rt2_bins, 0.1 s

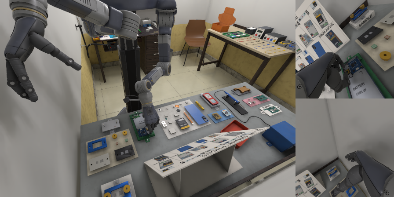R 613 -332 471, 38 43 -82, 58 -80 -15, 96, tips 15 -12 123, 21 106 124, 4 106 125, -13 107 122, -28 104 102. L 528 -63 26, 3 1 -100, -100 0 -3, 8, tips 18 -31 106, 18 -63 108, 6 -43 73, -10 -39 63, -22 -39 58. Base. Camera 933 -218 654, -69 25 -68, 34 94 1

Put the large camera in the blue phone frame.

0 128 128 128 128 128 128 0 128 128 128 128 128 128 128 128 128 128 128 128 128 128 128 128 128 128 128 127 127 234 128 129 128 128 127 128 128 128 128 128 128 129 128 128 128 128 128 128
